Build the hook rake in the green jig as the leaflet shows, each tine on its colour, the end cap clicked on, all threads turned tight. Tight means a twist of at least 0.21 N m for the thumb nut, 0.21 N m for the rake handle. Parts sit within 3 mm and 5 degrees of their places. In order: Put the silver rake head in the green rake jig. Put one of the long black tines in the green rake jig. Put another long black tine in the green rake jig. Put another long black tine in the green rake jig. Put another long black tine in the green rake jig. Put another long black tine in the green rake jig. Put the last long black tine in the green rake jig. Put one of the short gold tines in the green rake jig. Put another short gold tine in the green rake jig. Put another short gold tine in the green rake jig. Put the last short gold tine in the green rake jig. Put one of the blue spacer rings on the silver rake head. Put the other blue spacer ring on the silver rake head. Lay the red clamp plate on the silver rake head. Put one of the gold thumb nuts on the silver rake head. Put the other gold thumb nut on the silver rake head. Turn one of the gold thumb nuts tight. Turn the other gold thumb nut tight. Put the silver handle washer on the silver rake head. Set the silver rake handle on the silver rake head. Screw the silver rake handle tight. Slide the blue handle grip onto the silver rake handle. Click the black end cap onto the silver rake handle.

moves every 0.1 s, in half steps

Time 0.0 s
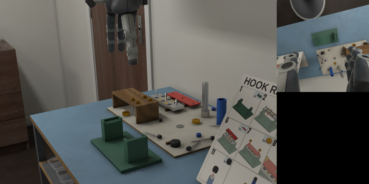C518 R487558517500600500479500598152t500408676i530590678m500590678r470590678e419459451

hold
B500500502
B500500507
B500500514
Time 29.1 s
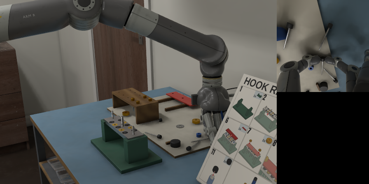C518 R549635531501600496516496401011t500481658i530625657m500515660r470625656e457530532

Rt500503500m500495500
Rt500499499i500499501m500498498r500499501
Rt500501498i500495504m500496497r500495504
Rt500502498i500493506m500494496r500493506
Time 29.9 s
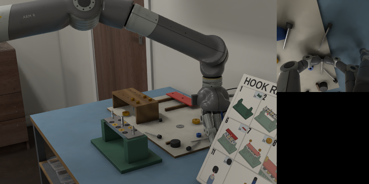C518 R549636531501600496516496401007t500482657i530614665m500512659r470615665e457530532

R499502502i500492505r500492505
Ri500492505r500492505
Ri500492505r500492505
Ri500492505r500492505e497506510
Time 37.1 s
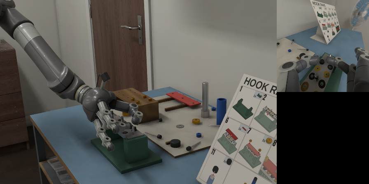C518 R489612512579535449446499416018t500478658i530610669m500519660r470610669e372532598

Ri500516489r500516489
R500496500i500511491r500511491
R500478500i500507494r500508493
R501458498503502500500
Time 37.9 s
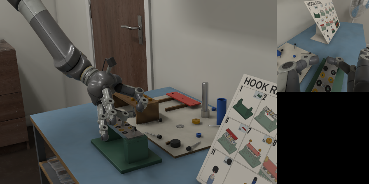C518 R493602512573549452440512421020t500477658i530619662m500520660r470625657e380507591

R534474502540518515500i500503497e563380423
R537478502541522516500i500503497e558398420
R543482501543524517500i500507494e554424428
R544486503543524517500r500500501e551452444
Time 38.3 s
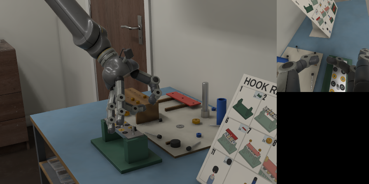C518 R500599513560569459427526436020t500477658i530618663m500520660r470624657e393486576

R543490501539528519500i500507494e554476456
R546494504539530519500r500500501e559494466
R546500501538530520500e567510472
R544504500536530522500e575520471
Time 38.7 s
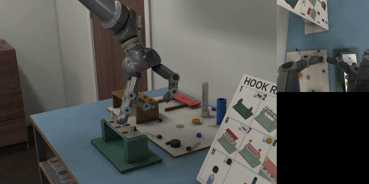C518 R510598514541586470412529463020t500477658i530625657m500520660r470624657e406485569

R543508501532532524500e580526465
R543514501531534525500r500501499e587532460
R543518501530536527500
R541522500527536527500
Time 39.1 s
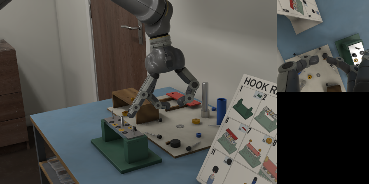C518 R520601514514598486401514498020t500477658i530625657m500520660r470623658e424493561

R538526500524536527500
R537528502524536527500r500502498
R536528501521534528500
R534532499515528525500
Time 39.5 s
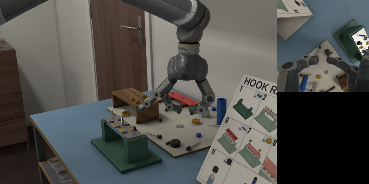C518 R527606515491600500404491525020t500477658i530625657m500520660r470623659e443506548

R534546502510518516500
R540568505505508507500
R532578503
R511580499501500498500
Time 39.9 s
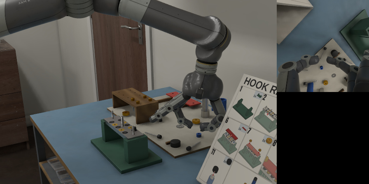C518 R534620515485599504406484531020t500477658i530625657m500520660r470623659e453521538

R484564497
R466540498
R467520499
R483508499
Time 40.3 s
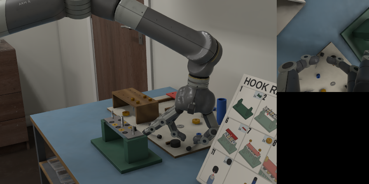C518 R529628515486599504406485531020t500477658i530625657m500520660r470623659e452523541

R496502499
R500500500
hold
R499508502500502500500
R496526502500504500500
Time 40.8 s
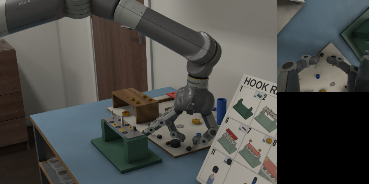C518 R528629515486599504406486531020t500477658i530625657m500520660r470623659e452523542

R495534503500504500500
R496530502
R498518499
R501508498
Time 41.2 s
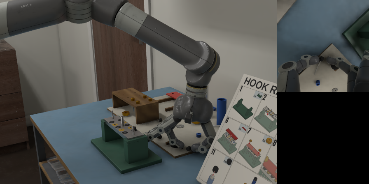C518 R528635515486599504407485533020t500477658i530625657m500520660r470623659e453526542

hold
hold
Rt500503501m500496500r500502498
Rt500504501m500495500
hold
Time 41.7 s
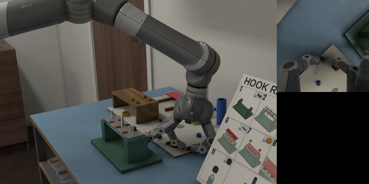C518 R528635515487599504407486533013t500480658i530625657m500517660r470622659e453526542

Rt500504500m500495500
Rt500503500m500495500
Rt500503500m500495500
Rt500499500m500499499
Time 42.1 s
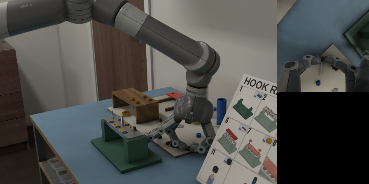C518 R528635515486599504407486533007t500483658i530625657m500513661r470622660e453526542

R499502502t500500499i500498501m500497498r500501499
Rt500502498i500494505m500494496r500497503
Ri500492506r500493506
Rt500504499i500492506r500491507
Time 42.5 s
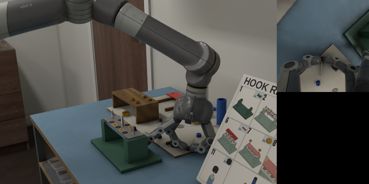C518 R528635515486599504407486533006t500483657i530618662m500512659r470618663e453526542

Rt500502499i500492506m500497499
Ri500492505r500497502
Ri500492505r500499501
Rt500502500i500493505r500499500
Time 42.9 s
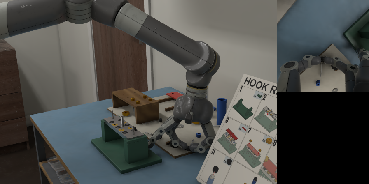C518 R528635515486599505407486533006t500483657i530610668m500512659r470612667e453526542

R498498499
R498480499
R503464500t500503499r500497502
R516464503492498501500i500499500m500496499r500494503
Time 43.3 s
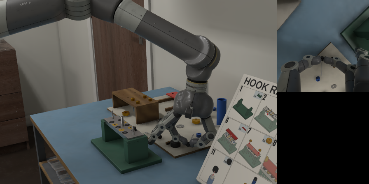C518 R528631515486599505407486533005t500483657i530606671m500512659r470611668e452523542

R527472504479496501500t500504498i500498501m500495498r500493504
R522462505467492502500i500496502r500493504
R509440502459488503500i500494503m500494497r500492504
R483424496453488503500i500494503r500492504
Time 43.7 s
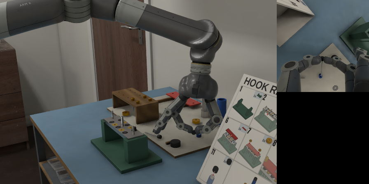C518 R532619514486596477405493529005t500483657i530601673m500512660r470600673e450526548

R458422494451488503500i500494503r500493503
R441422493448488504500i500495502r500496502
R430426491447488505500
R421432489445488507500
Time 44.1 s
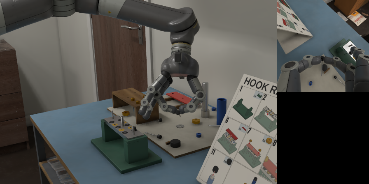C518 R518602512488581442402500521005t500483657i530595676m500512660r470595676e435524567

R415440487447490508500e410548591
R411450486447490508500e402574588
R408460486446490510500e398588577
R404470488447492508500
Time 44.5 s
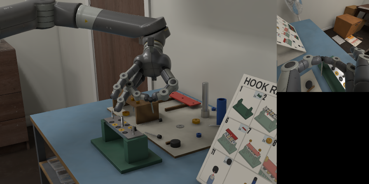C518 R501592509490556418401502513005t500483657i530595676m500512660r470595676e413536587

R405482487450492508500e398606548
R406502485450494508500e394618535
R406524485450494508500e402616518
R425532488455496507500e424594505
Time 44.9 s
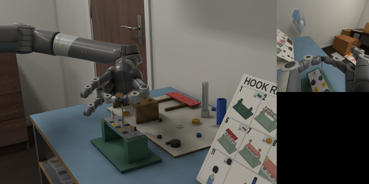C518 R481592506495523403400501506005t500483657i530595676m500512660r470595676e390559595

R448532491466498506500e453572495
R472524493482500503500e477544494
R488510495e494514498
R497502497499502502500
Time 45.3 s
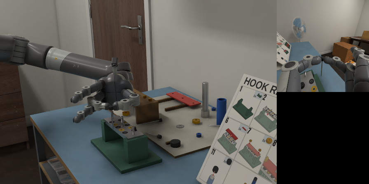C518 R474596505496507400400500504005t500483657i530595676m500512660r470595676e382569594

R500502500
hold
R500500500
R515502507497500500500
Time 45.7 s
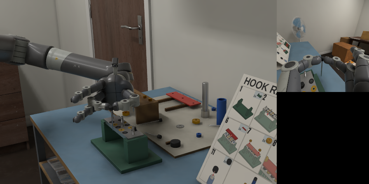C518 R474596505495506400400499505005t500483657i530595676m500512660r470595676e383569594

R534506518492500501500
R539508519490500500500
R534510515490500500500e533510488
R519512505e524502493
